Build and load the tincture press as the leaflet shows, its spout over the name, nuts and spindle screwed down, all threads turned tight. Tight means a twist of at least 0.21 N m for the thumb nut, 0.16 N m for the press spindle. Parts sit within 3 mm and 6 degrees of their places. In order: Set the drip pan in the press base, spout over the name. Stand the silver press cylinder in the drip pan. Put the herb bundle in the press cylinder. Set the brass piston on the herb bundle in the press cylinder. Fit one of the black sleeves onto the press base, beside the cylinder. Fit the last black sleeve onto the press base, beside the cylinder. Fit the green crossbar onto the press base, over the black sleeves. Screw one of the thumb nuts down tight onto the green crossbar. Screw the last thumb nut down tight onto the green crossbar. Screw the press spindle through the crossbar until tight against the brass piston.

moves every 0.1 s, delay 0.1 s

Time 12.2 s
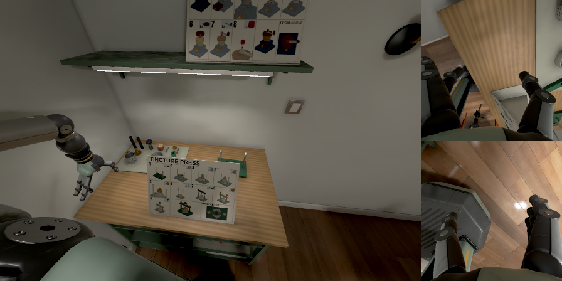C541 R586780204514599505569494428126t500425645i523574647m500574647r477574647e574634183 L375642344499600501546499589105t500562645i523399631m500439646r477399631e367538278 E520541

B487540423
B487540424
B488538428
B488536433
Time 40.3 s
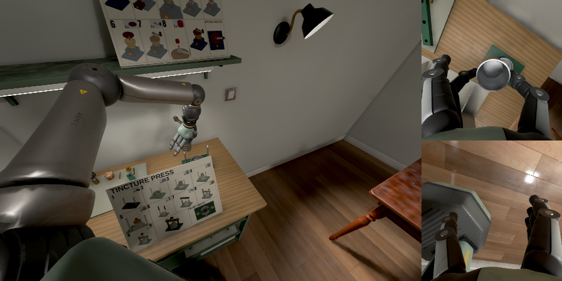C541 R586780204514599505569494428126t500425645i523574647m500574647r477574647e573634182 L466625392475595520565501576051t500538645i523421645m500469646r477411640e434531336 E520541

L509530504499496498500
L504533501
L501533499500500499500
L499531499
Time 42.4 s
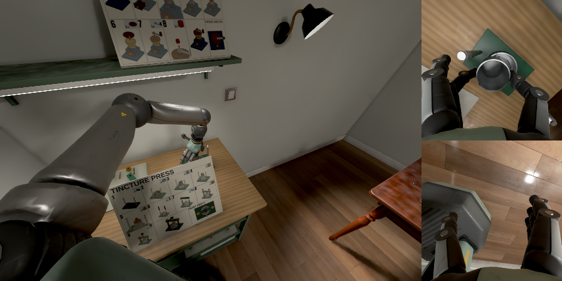C541 R586780204514599505569494428126t500425645i523574647m500574647r477574647e574634182 L474656395479597514557500582051t500538645i523421645m500469646r477411640e444549340 E520541

L509505508
L508510506501500499500
L505512504
L502510502
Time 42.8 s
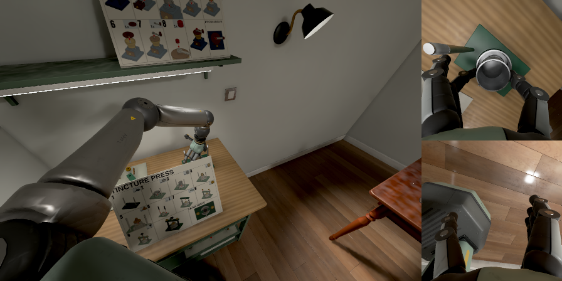C541 R586780204514599505569494428126t500425645i523574647m500574647r477574647e573634182 L478659399479597515557499582051t500538645i523421645m500469646r477411640e449552340 E520541

L500507500
L499503499
hold
hold
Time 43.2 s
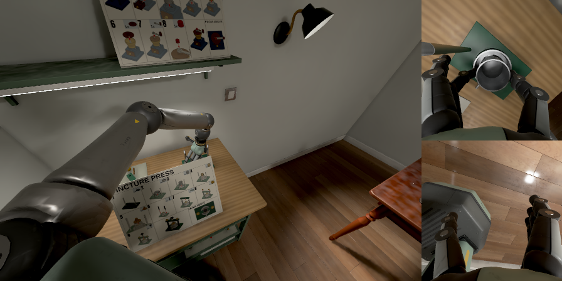C541 R586780204514599505569494428126t500425645i523574647m500574647r477574647e573634182 L478662399479597516557499582051t500538645i523421645m500469646r477411640e451555340 E520541

hold
L500499499
L500500499
L501502498
L501503498
L500503499499500499500
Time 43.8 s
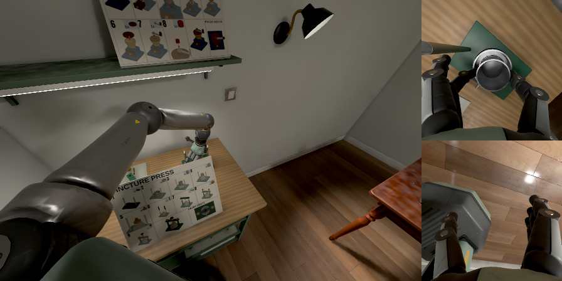C541 R586780204514599505569494428126t500425645i523574647m500574647r477574647e573634182 L478663399479597516557499582051t500538645i523421645m500469646r477411640e451556340 E520541

L500503499
L500502499500500500500
L500502499
L499501499
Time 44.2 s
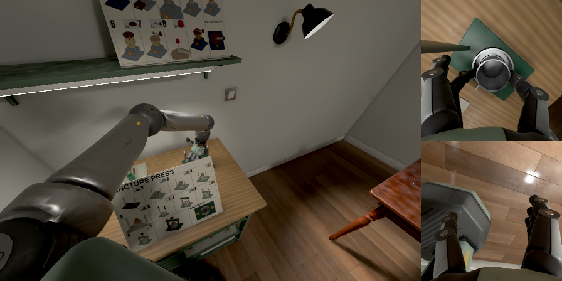C541 R586780204514599505569494428126t500425645i523574647m500574647r477574647e573634182 L479665399480597515557499582051t500538645i523421645m500469646r477411640e452557340 E520541

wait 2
Lt500489498i500501500m500515497
L499499499t500496499m500505499
Lt500501500i500499500m500499500
Li500499500
Lt500501500
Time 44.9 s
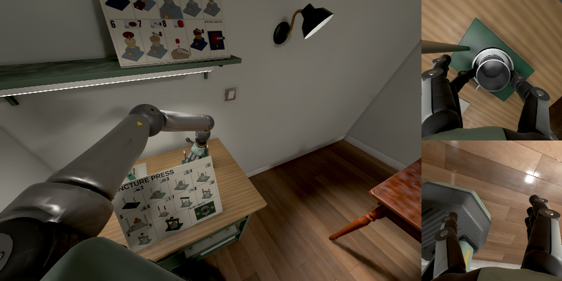C541 R586780204514599505569494428126t500425645i523574647m500574647r477574647e573634182 L479665399480597515557499582055t500540645i523421645m500467646r477411640e452557340 E520541

Lt500501500m500499500
L500498499t500503500m500497500
L500496499t500507500i500492496m500491500r500496497
L500491499t500507500i500486492m500491500r500491493
L499486499t500504500i500483489
L499481499t500501500i500486490r500494495
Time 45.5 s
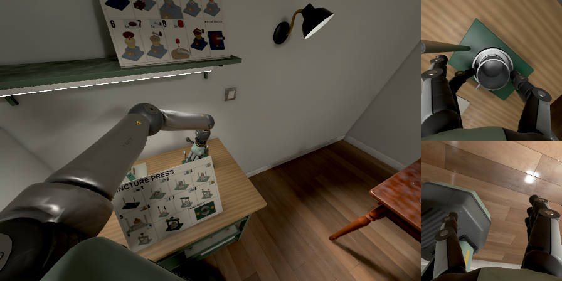C541 R586780204514599505569494428126t500425645i523574647m500574647r477574647e573634182 L479664399480597515557499582067t500545645i523414642m500460646r477409638e451556340 E520541

L499478499t500499500i500490492
L499474499i500494495r500496497
L499473498500499500500i500496497r500495496
L496473498500498500500
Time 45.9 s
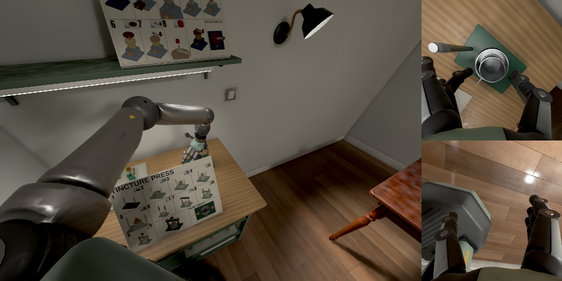C541 R586780204514599505569494428126t500425645i523574647m500574647r477574647e573634182 L478654399480597515557499582070t500545645i523400631m500457646r477406637e449550340 E520541

L491476497500496501500i500499499r500496497
L482482495501492502500r500496497
L474488493501488502500r500496497
L464495491501483503500r500496496
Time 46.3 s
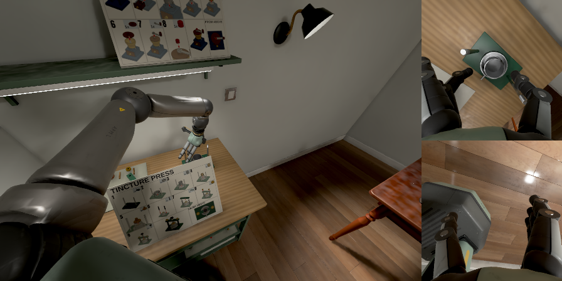C541 R586780204514599505569494428126t500425645i523574647m500574647r477574647e573634182 L475644398478596514551499586070t500545645i523398630m500457646r477402633e444545339 E520541

L457500489502481504500
L450505488502482505500
L446507487501484505500
L444509487501490505500
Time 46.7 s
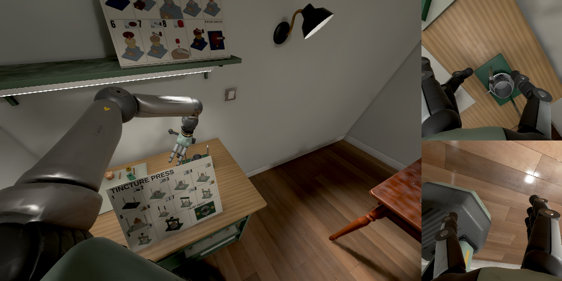C541 R586780204514599505569494428126t500425645i523574647m500574647r477574647e573634182 L459644394470595510530499595070t500545645i523398629m500457646r477399630e434545338 E520541

L443509488501496505500
L443509488501502504500e465501490
L444509488500506504500e462500486
L444510488501509504500e460502483
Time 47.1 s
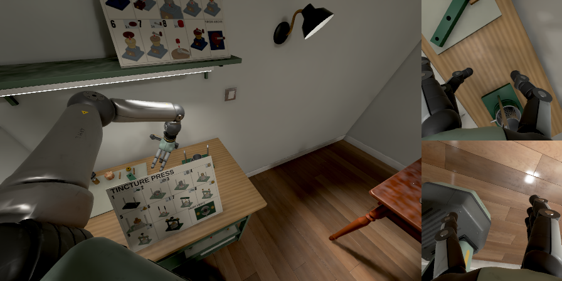C541 R586780204514599505569494428126t500425645i523574647m500574647r477574647e574634182 L431648388462592508519499598070t500545645i523398629m500457646r477398629e418546334 E520541

L444510488501510503500
L444510488501508502500e456509475
L443509488500506501500e457516473
L442509488500502500500e460515470
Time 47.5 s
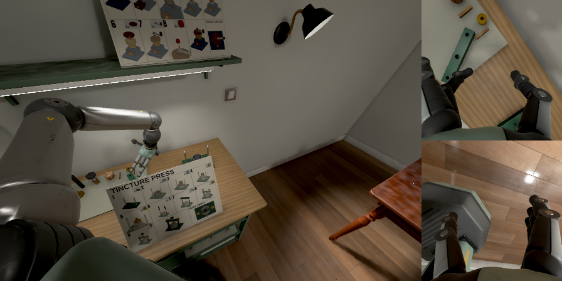C541 R586780204514599505569494428126t500425645i523574647m500574647r477574647e574634182 L410653384459590514531500595070t500545645i523398629m500457646r477398629e399548325 E520541

L443508488500498498500e464515469
L443507488499494496500
L443507488498491494500
L449505489498489492500
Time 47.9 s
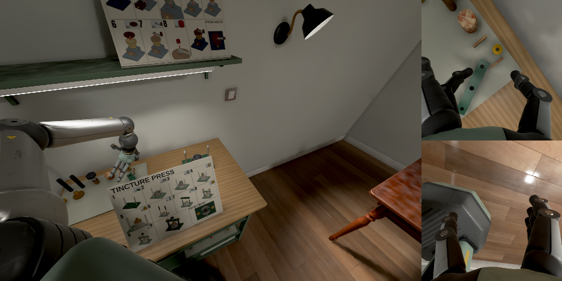C541 R587780204514599505569493428126t500425645i523574647m500574647r477574647e574634182 L381658378462592512530500595070t500545645i523398629m500457646r477398629e384554311 E520541

L454505489498488492500
L463504491499489494500
L471502493500492496500
L480500495500495497500
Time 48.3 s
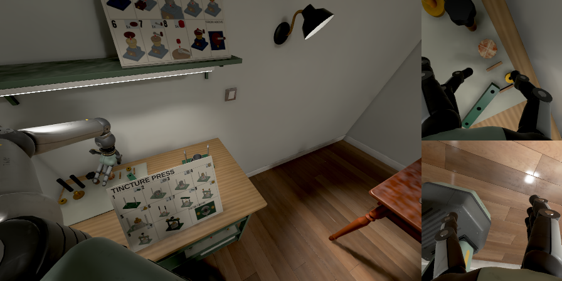C541 R587780204514599505569493428126t500425645i523574647m500574647r477574647e574634182 L363660374470595504515500599070t500545645i523398629m500457646r477398629e380556307 E520541

L489499497500497498500
L496499498500498499500
hold
hold
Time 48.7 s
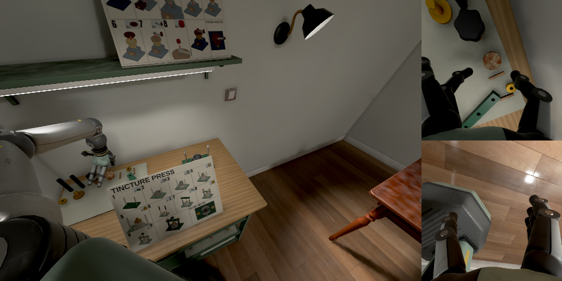C541 R587780204514599505569494428126t500425645i523574647m500574647r477574647e574634182 L355661372475597502508500600070t500545645i523398629m500457646r477398629e380557306 E520541

hold
hold
hold
L501499499
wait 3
L499501498t500497500m500504500
L497504499t500495500m500505500
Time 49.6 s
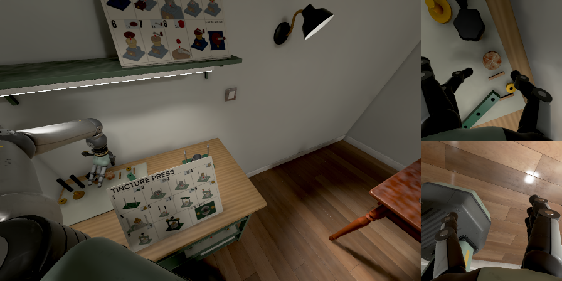C541 R587780204514599505569493428126t500425645i523574647m500574647r477574647e574634182 L355661372474597502508500600070t500545645i523398629m500457646r477398629e380557306 E520541

L495508499t500495500m500505500
L494512500t500495500m500504500
L494515500t500497500m500504500r500500501
L495515499t500493500i500504503m500511499r500503503
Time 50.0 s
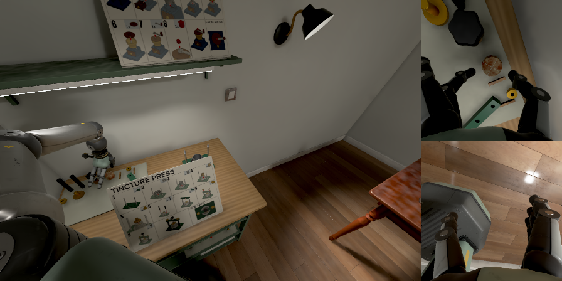C541 R587780204514599505569494428126t500425645i523574647m500574647r477574647e574634182 L352666373475597502508500600059t500540645i523398629m500463646r477398629e381558308 E520541

L496511499t500499500i500499500m500501500r500500501
L498506499m500498500
Lt500501500r500498498
hold
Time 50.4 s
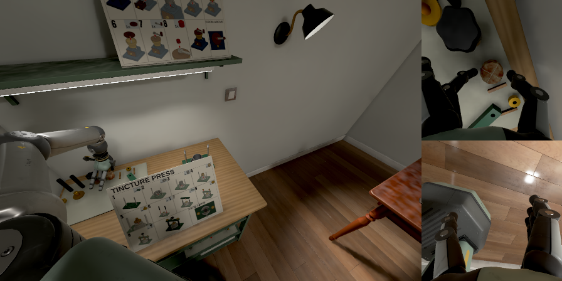C541 R587780204514599505569493428126t500425645i523574647m500574647r477574647e574634182 L351671373475597502508500600053t500538645i523398630m500466646r477399631e384561310 E520541

hold
L500499499t500498500m500501500
L500500499t500495500m500505500
hold
Lt500495500m500505500
Lt500495500m500504500
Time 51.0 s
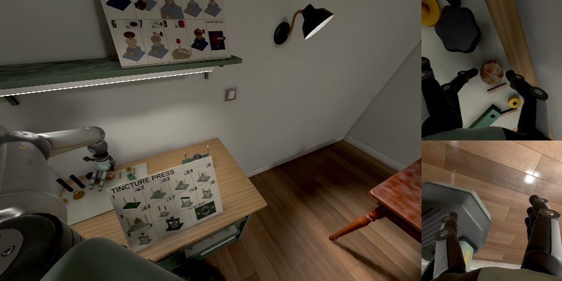C541 R587780204514599505569493428126t500425645i523574647m500574647r477574647e574634182 L351671373475597502508500600049t500535645i523397629m500468646r477397629e384561310 E520541

Lt500495500m500504500
Lt500495500m500504500
Lt500498500m500504500
Lt500497499i500501501m500504499r500501501
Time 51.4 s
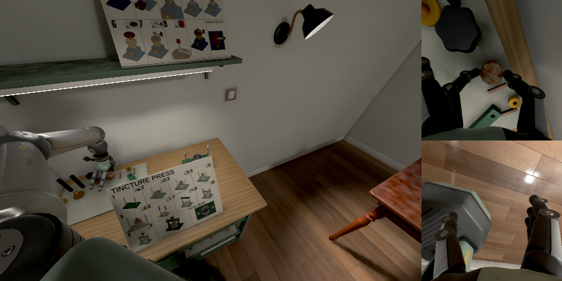C541 R587780204514599505569494428126t500425645i523574647m500574647r477574647e574634182 L351671373475597502508500600041t500530645i523397629m500471647r477397629e384561310 E520541

Lt500495498i500506505m500508498r500506505
L500497499
L501494499t500494499i500506505m500508498r500506505
L504490499500501501500i500506505r500506505
L507486499501503501500i500507505r500506505
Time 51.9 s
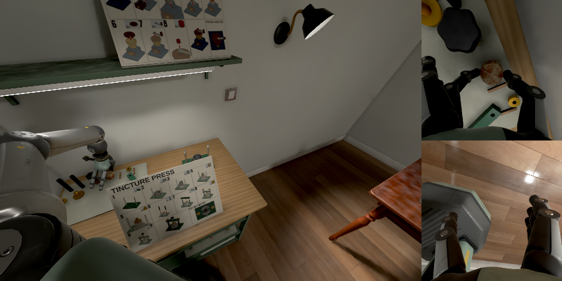C541 R587780204514599505569493428126t500425645i523574647m500574647r477574647e574634182 L351671373475597502508500600040t500530645i523403634m500472646r477403634e383561310 E520541

L515482499501506501500i500507505r500507505
L523479500500508502500i500506504r500503502
L533477502500511503500i500505503
L542476503501515503500r500501501
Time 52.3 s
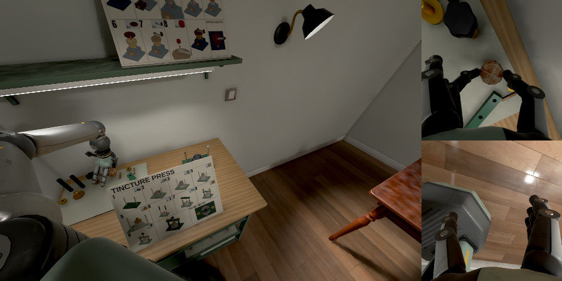C541 R587780204514599505569493428126t500425645i523574647m500574647r477574647e574634182 L357664373473596505516500599040t500530645i523411639m500472646r477410639e380557306 E520541

L550477504501518504500
L553478503501519504500i500503501
L556478504502520504500i500503501r500499499
L557478504502519504500i500503502
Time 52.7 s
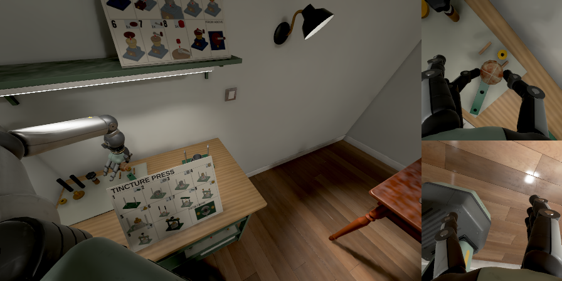C541 R587780204514599505569494428126t500425645i523574647m500574647r477574647e574634182 L377654376470594514541500591040t500530645i523415642m500472646r477410640e378555303 E520541

L557478505502516504500
L556478506502513503500
L556478508502510503500
L556478509502507503500e528486528
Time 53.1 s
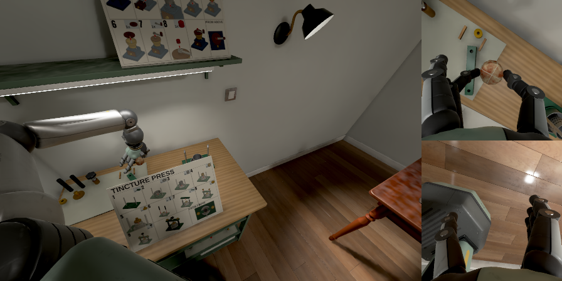C541 R586780204514599505569493428126t500425645i523574647m500574647r477574647e574634182 L405644379469591526564500577040t500530645i523417643m500472646r477413641e382552309 E520541

L557477509502504502500i500499499e536479532
L556477509503502502500e543472532
L556476509503501503500e551467531
L556476509502500503500i500501500e555467527
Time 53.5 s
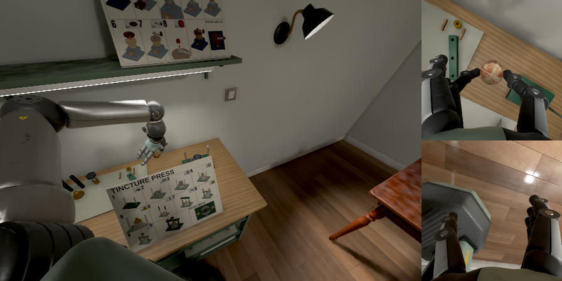C541 R586780204514599505569494428126t500425645i523574647m500574647r477574647e574634182 L429634384467589531568500573040t500530645i523417643m500472646r477413641e397543322 E520541

L555477510502500502500e556471522
L554480510e557475517
L552487511500497499500e557483514
L549495512498494497500e553496512
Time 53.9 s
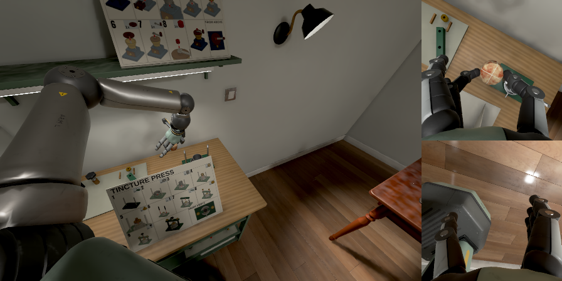C541 R586780204514599505569494428126t500425645i523574647m500574647r477574647e573634182 L453625390464587533568500573040t500530645i523418643m500472646r477413641e420530332 E520541

L545505514495492494500
L538515514494491492500
L529526513494490491500
L522533511494491490500
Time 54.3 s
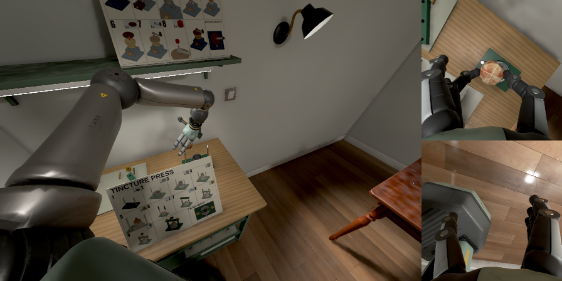C541 R586780204514599505569494428126t500425645i523574647m500574647r477574647e573634182 L471630396469592522558500582040t500530645i523418643m500472646r477413641e441533337 E520541

L514534508496493492500
L508530505498495495500
L504525501499497497500
L501519500
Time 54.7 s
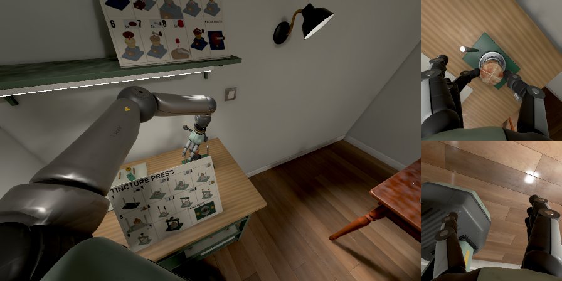C541 R586780204514599505569494428126t500425645i523574647m500574647r477574647e573634182 L477643399476596514549500587040t500530645i523418643m500472646r477413641e450544339 E520541

L500512499
L499507499
hold
hold
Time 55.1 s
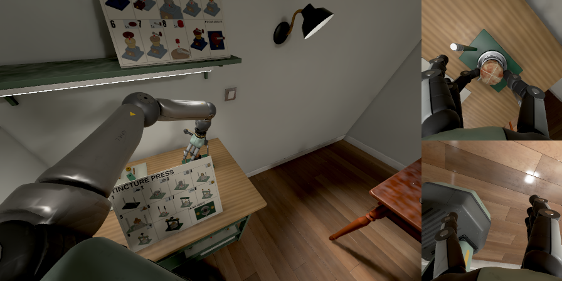C541 R586780204514599505569494428126t500425645i523574647m500574647r477574647e573634182 L478650399477596513549500587040t500530645i523418643m500472646r477413641e451548340 E520541

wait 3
L499499499
L498499499
hold
hold
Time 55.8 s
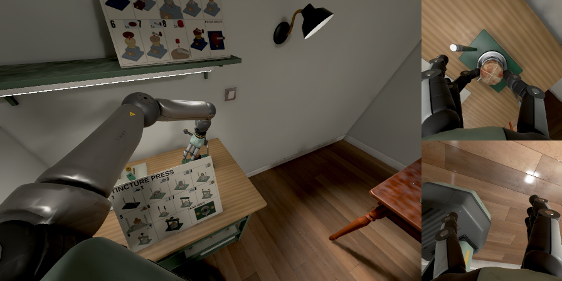C541 R586780204514599505569494428126t500425645i523574647m500574647r477574647e573634182 L477650399477596513549500587040t500530645i523418643m500472646r477413641e450549340 E520541

hold
L501501499499500499500
L503504499
L503508499
L503512499500500499500
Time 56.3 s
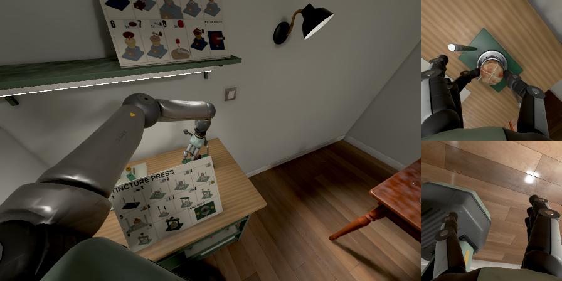C541 R586780204514599505569494428126t500425645i523574647m500574647r477574647e573634182 L478650400477597512549500587040t500530645i523418643m500472646r477413641e451549340 E520541

L501513499
L500513498
L499509499
L499506499
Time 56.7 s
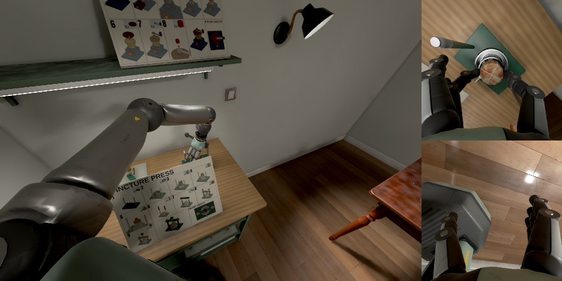C541 R586780204514599505569494428126t500425645i523574647m500574647r477574647e573634182 L479656400478597512549500587040t500530645i523418643m500472646r477413641e453553340 E520541

hold
hold
hold
Lt500505500m500497500
Lt500506501
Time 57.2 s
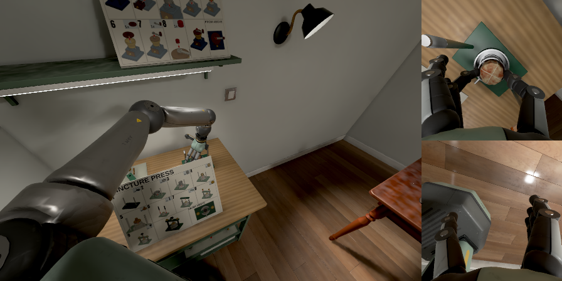C541 R586780204514599505569494428126t500425645i523574647m500574647r477574647e573634182 L479658400478597512549500587040t500530645i523418643m500472646r477413641e453554340 E520541

Lt500506501m500496501
Lt500505500m500496500
hold
Lm500497500
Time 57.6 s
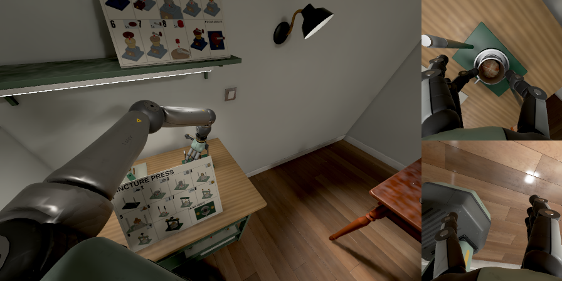C541 R586780204514599505569494428126t500425645i523574647m500574647r477574647e573634182 L479658400478597512549500587051t500536645i523418643m500467646r477413641e453554340 E520541

Lm500497500
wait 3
L500497499t500501500i500482489m500499500r500484488
L499494499
L499490499i500485490
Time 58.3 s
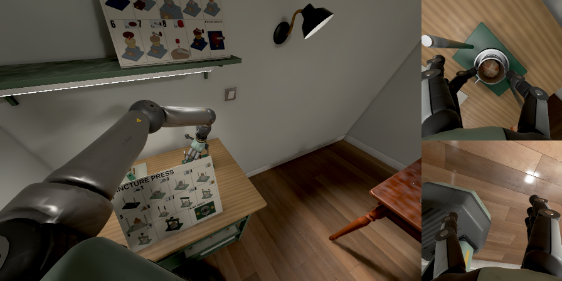C541 R586780204514599505569494428126t500425645i523574647m500574647r477574647e573634182 L479658400478597512549500587055t500537645i523409638m500464646r477407637e453554340 E520541

L499486498i500493494
L499481496500501500500
L497476494500504501500i500496497
L492471489500508501500
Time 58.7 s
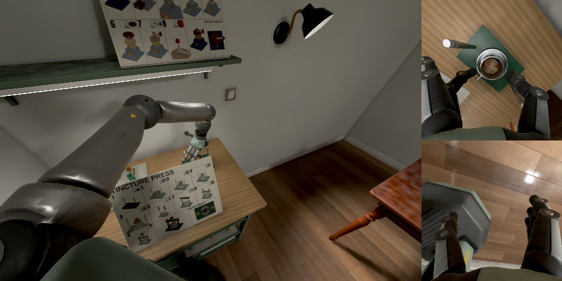C541 R586780204514599505569494428126t500425645i523574647m500574647r477574647e573634182 L478651399478597513550500587056t500538645i523400632m500464646r477399631e451550340 E520541

L488468483500512501500i500498498e471470496
L481469477501515501500
L475474473501516502500
L467481470501514502500r500498498
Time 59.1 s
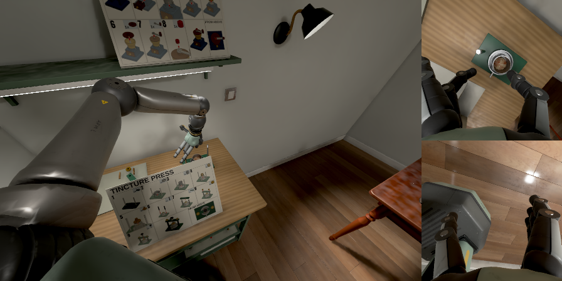C541 R586780204514599505569494428126t500425645i523574647m500574647r477574647e573634182 L472638391479596518566500575056t500538645i523398629m500464646r477399631e437538338 E520541

L461488470501511501500
L455497472
L451504475
L448510477499497500500
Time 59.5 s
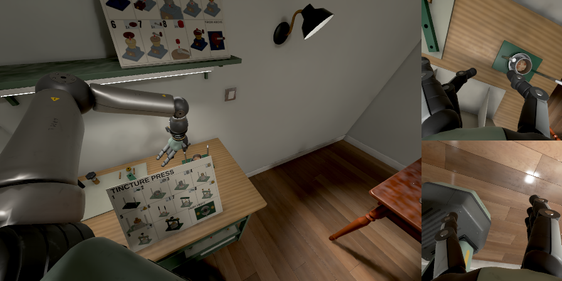C541 R586780204514599505569494428126t500425645i523574647m500574647r477574647e573634182 L457634380481596522575500566056t500538645i523398629m500464646r477399631e415534331 E520541

L446513478498494500500e456509476
L446515478498493499500r500497497e459512474
L446514478499493499500
L446514478499493500500e456524465
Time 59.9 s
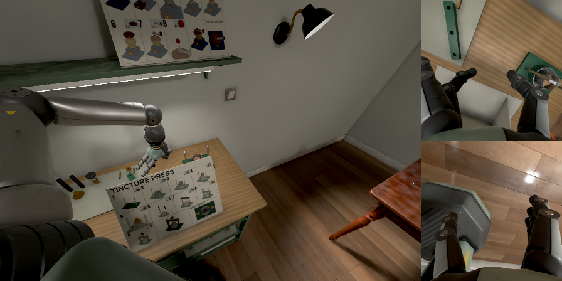C541 R586780204514599505569494428126t500425645i523574647m500574647r477574647e574634182 L431640369481596518569500572056t500538645i523398629m500464646r477399631e395538320 E520541

L446514478499493500500e461527463
L445515478499493500500e464528460
L446514478500494499500e467527456
L446513478500494499500
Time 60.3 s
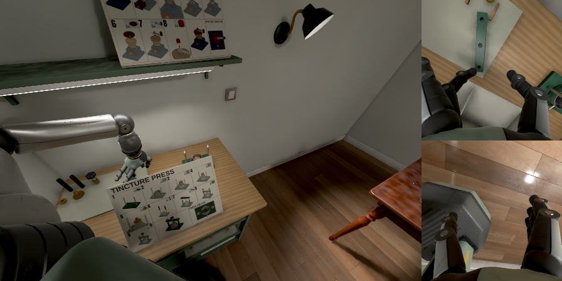C541 R586780204514599505569493428126t500425645i523574647m500574647r477574647e574634182 L408647360480597515562500579056t500538645i523398629m500464646r477399631e377550303 E520541

L447514478500493500500
L446514478499493500500e482515461
L447513479499494500500e486507464
L447513478500494500500e489502466
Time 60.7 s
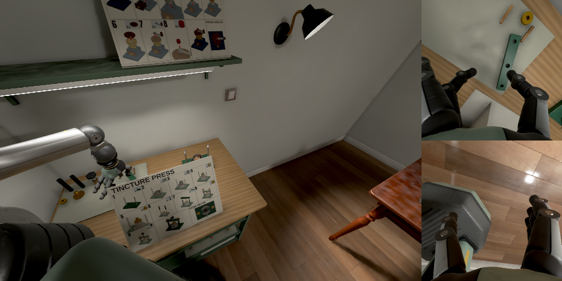C541 R587780204514599505569493428126t500425645i523574647m500574647r477574647e574634183 L387653351480597513555500584056t500538645i523398629m500464646r477399631e367559283 E520541

L447513478500493499500e492503469
L446514478500493499500e494505472
L447513480500494500500e496504478
L447511484500495500500e497501483
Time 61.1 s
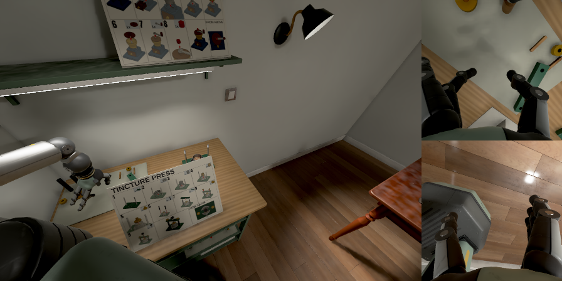C541 R587780204514599505569494428126t500425645i523574647m500574647r477574647e574634183 L360660341480598509545500589056t500538645i523397629m500464646r477399631e364560269 E520541

L450508490500496500500e499501492
L455504497501497502500e500501501
L460500503e501499506
L468497508501500502500
